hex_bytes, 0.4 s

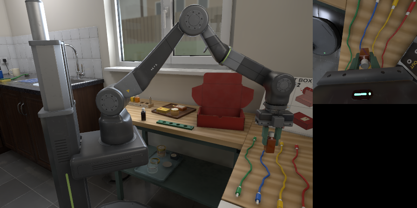R 417 358 660, 0 100 0, 99 0 -17, 28. Base. Camera 1208, -1 28 96, 100 3 0

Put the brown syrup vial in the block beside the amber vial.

B4551758E7F37FC6F3D4C800800800
